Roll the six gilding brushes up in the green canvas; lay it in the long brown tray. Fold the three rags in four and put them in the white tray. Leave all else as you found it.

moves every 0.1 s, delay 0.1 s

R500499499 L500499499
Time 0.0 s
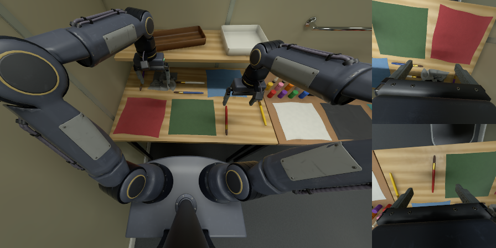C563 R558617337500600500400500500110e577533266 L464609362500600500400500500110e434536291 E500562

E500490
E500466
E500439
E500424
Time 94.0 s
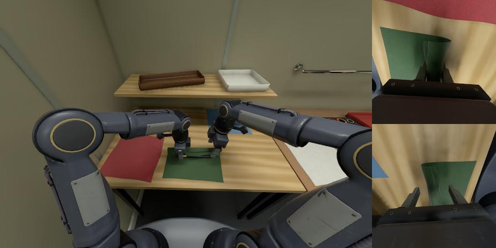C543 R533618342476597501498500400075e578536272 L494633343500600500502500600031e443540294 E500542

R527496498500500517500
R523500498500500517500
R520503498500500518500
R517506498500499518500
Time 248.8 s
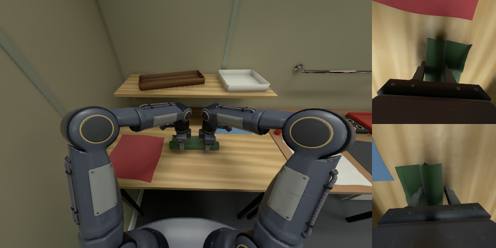C543 R527633356500600500498500400054e567543296 L495633357500600500502500600040e446545302 E500542

R500500500500500500497
hold
R500499499500500500497
R499499499
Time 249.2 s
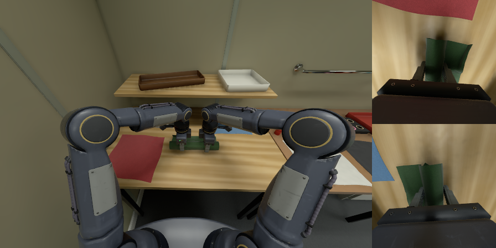C543 R527633356500600500498500400044e567543296 L495633357500600500502500600040e446545302 E500542

R499499499500500499497
hold
R500500499500500500497
hold
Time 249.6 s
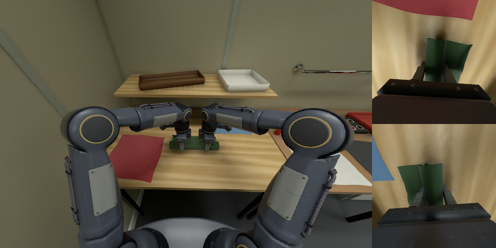C543 R527633356501600500498500400042e567543297 L495633357500600500502500600040e446545302 E500542

R500500499500500500497
hold
hold
hold
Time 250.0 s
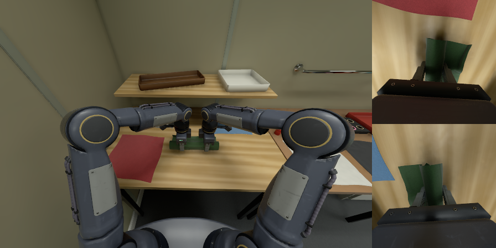C543 R527633356500600500498500400040e567543296 L495633357500600500502500600040e446545302 E500542

hold
hold
hold
hold
hold
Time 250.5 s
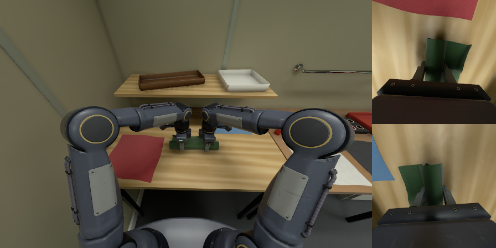C543 R527633356500600500498500400040e567543296 L495633357500600500502500600040e446545302 E500542

hold
hold
hold
hold
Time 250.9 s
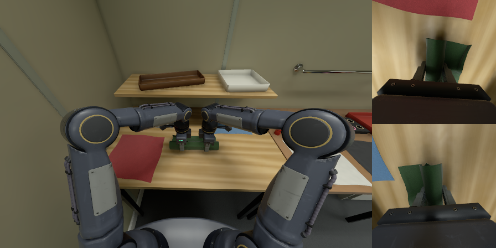C543 R527633356500600500498500400040e567543296 L495633357500600500502500600039e446545302 E500542

hold
R500500499500500500496 L499500499500500500496
R500499499 L499499499
R500498500
R500498500 L500498499
R500498499500500500496 L500498499500500500506
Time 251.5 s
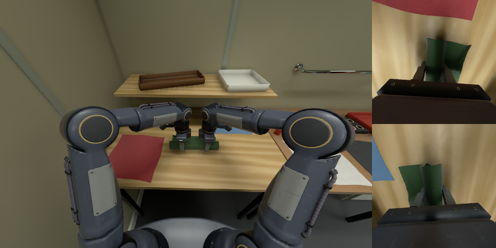C543 R527633356500600500498500400038e567543296 L495633357500600500502500600038e446545302 E500542

R500498499 L500498499
R500498499 L500498499500500500506
R500498500500500500496 L500498500
R500497499 L500498500
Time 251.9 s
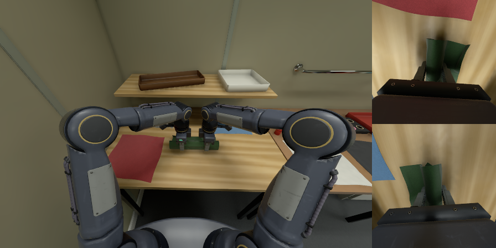C543 R527632356500600500498500400035e567543296 L495632356500600500502500600035e446545302 E500542

R500498499500500500496 L500498499500500500506
R500498499 L500497499
R500498499500500500496 L500498499500500500506
R500498499 L500498499
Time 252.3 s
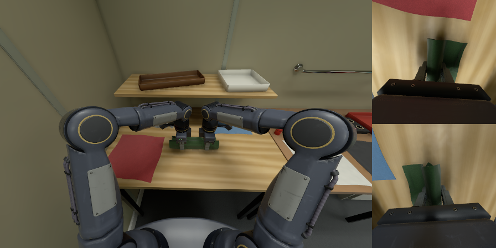C543 R527631356500600500498500400032e567543296 L495631357500600500502500600032e446545302 E500542

R500498499500500500496 L499498499500500500506
R500498499 L499498499
R500498499 L500498499500500500506
R500498500500500500496
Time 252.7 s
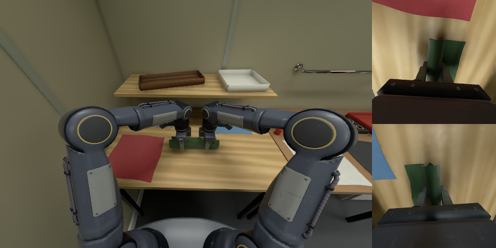C543 R527631356500600500498500400030e567543296 L495630356500600500502500600030e446545301 E500542

hold
hold
hold
hold
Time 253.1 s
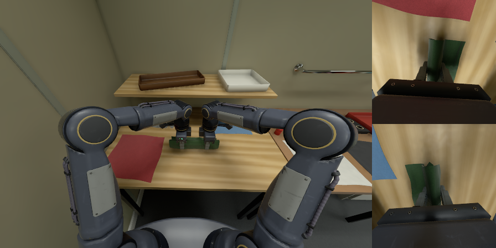C543 R527630356500600500498500400030e567543296 L495630356500600500502500600030e446545301 E500542

R500498499 L499498499
R500497499 L499497499
R500496499 L500496499
R500496499 L500496500
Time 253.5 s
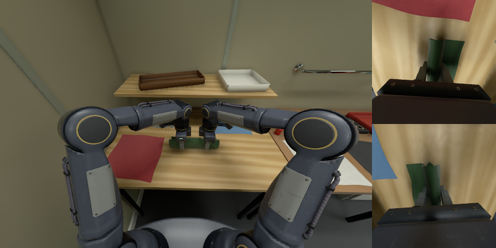C543 R527629356500600500498500400030e567542295 L495629356500600499502501600030e446545301 E500542

R500496499 L500496500
R500496499 L499496499
R500496499 L499496499
R500497499 L500497499
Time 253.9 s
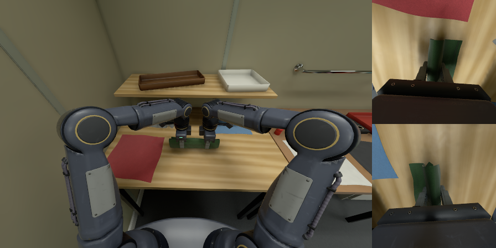C543 R527628356500600500498500400030e568542295 L495628356500600500502500600030e446544301 E500542

R500497500 L500497499
R500496499 L500496499
R499496499 L499496499
R500496499 L499496499
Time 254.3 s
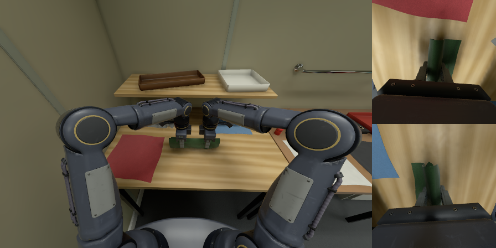C543 R527627356500600500498500400030e568542294 L495627356500600499502501600030e446544300 E500542

R500497499 L500496499
R500497499 L500497499
L500498500
hold
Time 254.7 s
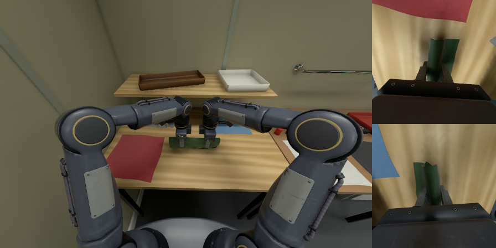C543 R527626356500600500498500400030e568542294 L495626356500600500502500600030e446544300 E500542

L500499499
R500499499
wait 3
R500498499
L499498499
R499497499 L499497499
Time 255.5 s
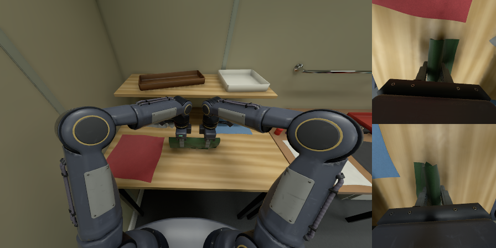C543 R527625356500600500498500400030e568542294 L495626356500600500502500600030e446544300 E500542

R500497500 L500497499
R500496500 L500497499
R500496499 L500496499
R500496499 L500496499
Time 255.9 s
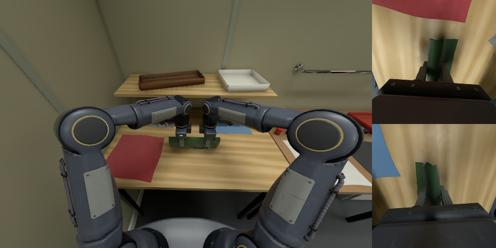C543 R527625356500600500498500400030e568542294 L495625356500600500502500600030e446544300 E500542

R500496499 L500496499
R500496499 L499496499
R499495499 L499495499
R500495500 L500495500
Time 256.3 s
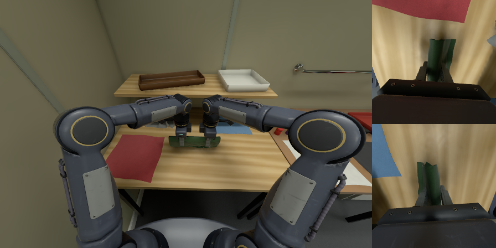C543 R527623356500600500498500400030e568541293 L495623356500600500502500600030e445543299 E500542

R500494500 L500495500
R500494499 L500495499
R499494499 L499494499
R499494499 L499493499
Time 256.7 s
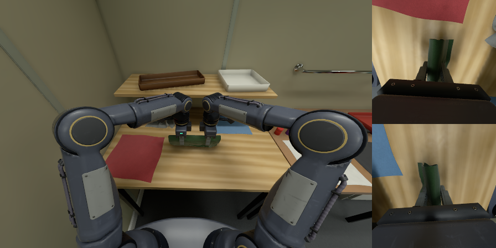C543 R527621356500600500498500400030e568541293 L495621356500600500502501600030e445543299 E500542

R500493499 L500493499
R500493499 L500493499
R500492499 L500492499
R500492499 L500492499
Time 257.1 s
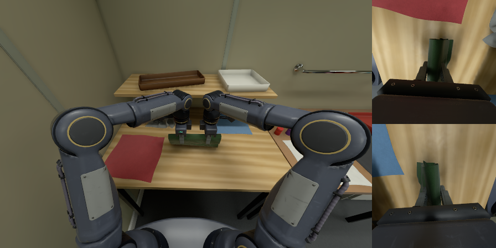C543 R527618356500600500498500400030e568541292 L495618357500600500502500600030e445543298 E500542

R500492499 L500492499
R500492499 L500492499
R499491499 L499491499
R500491499 L500491499
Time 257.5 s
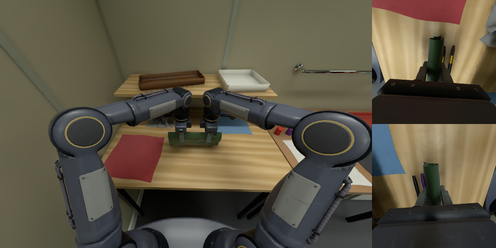C543 R527615356500600500498500400030e568540291 L495615356500600500502500600030e445542298 E500542

R500491499 L500491499
R500492499 L500492499
R500492500 L500493499
R500494499 L500494499
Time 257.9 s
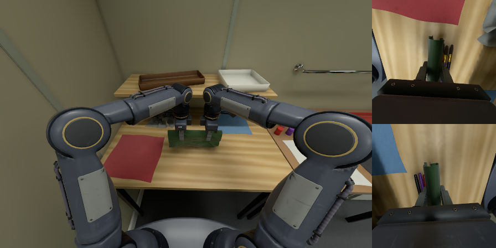C543 R527612356500600500498500400030e568540290 L495612356500600500502500600030e445542297 E500542

R500496499 L500495499
R499497499
hold
hold
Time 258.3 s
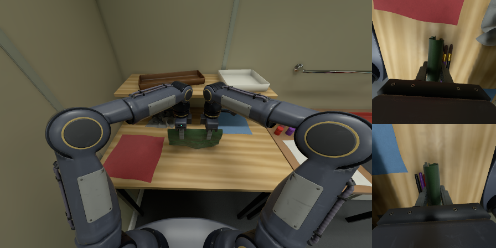C543 R527610356500600500498500400030e568540290 L495610356500600500502500600030e445542297 E500542

L500499499
hold
R500499499
hold
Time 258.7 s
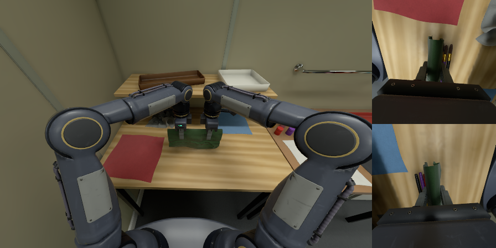C543 R527610356500600500498500400030e568540290 L495610356500600500502500600030e445542297 E500542

hold
hold
hold
hold
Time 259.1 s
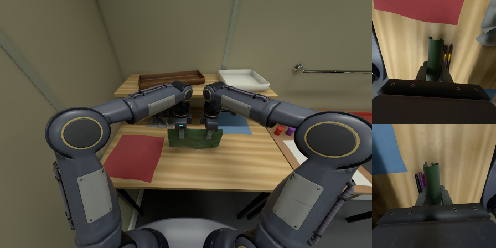C543 R527610356500600500498500400030e568540290 L495610356500600500502500600030e445542297 E500542

hold
hold
hold
hold
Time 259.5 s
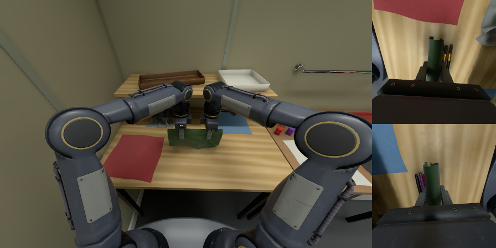C543 R527610356500600500498500400030e568540290 L495610356500600500502500600030e445542297 E500542

hold
hold
R501498498 L501498498
R502497497 L502497496
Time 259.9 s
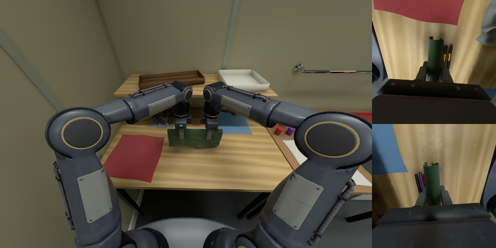C543 R527610356500600500498500400030e568540290 L495610356500600500502500600030e445542297 E500542

R503496495 L503496494
R504496493 L505495493
R506495492 L506495492
R506494492 L506495492
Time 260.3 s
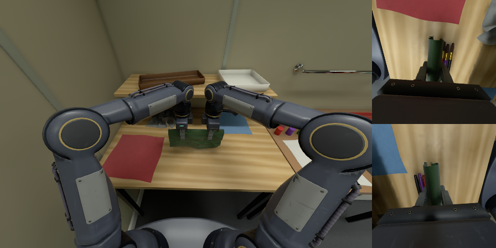C543 R529609354500600500498500400030e569539287 L497609354500600500502500600030e446541295 E500542

R506494492 L506494491
R506495492 L506494491
R506495492 L506495491500499500500
R505495493500500500500 L505496492
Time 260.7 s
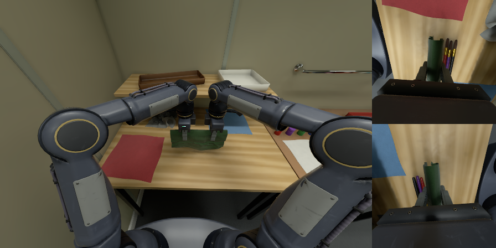C543 R531607351500600500498500400030e571538283 L499607351500600500502500600030e446540294 E500542

R504495494 L504496493
R503496495 L503496495
R502497496 L502497496
R501498497
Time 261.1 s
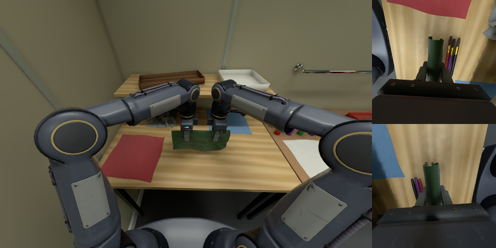C543 R533605349500600500498500400030e572537281 L501605349500600500501500600030e447540293 E500542

L501499498
hold
hold
hold
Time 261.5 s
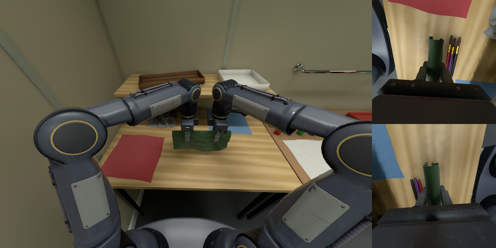C543 R533605348500600500498500400030e572537281 L501605348500600500501500600030e447539293 E500542

B500499500
B500491500
B500476500
B500460500
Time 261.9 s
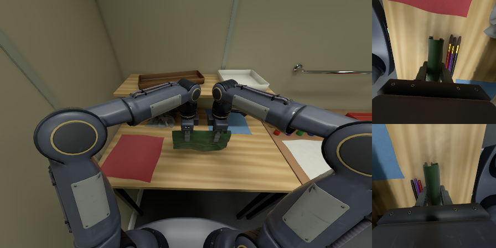C543 R533613347501600500497500400030e572545279 L501613347500600500502500600030e446547293 E500542

B500452500
B500451500
B500459500
B500472500
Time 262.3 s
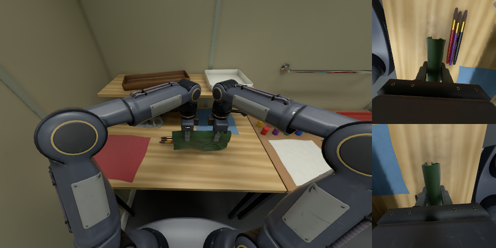C542 R544611344500600500497500400030e581543276 L512611345499600500503500600030e456546290 E500542

B500489499
hold
hold
hold
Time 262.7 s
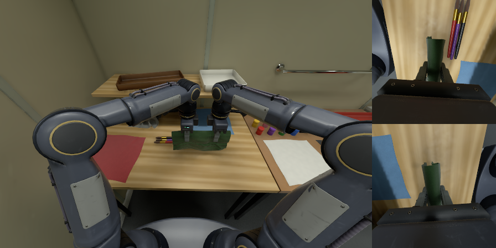C542 R529606344500600500498500400030e568538276 L497606344500600500502500600030e443541289 E500542

hold
hold
hold
hold
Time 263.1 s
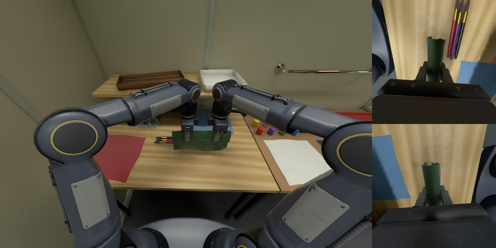C542 R530606344500600500498500400030e569538276 L498606344500600500502500600030e443541289 E500542

hold
R500499498 L500499498
R504499494 L504499494
R509499488 L509499488
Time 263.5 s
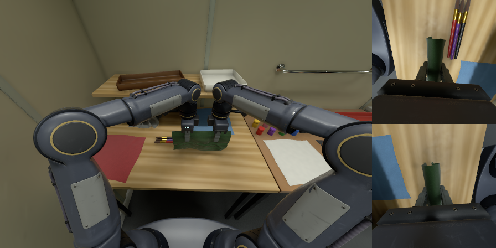C542 R531606343500600500498500400030e569538275 L499606343500600499502501600030e443541289 E500542

R516500481 L516499480
R521499475 L520499474
R523499472500499500500 L522500471
R522500472 L522500472500500500500
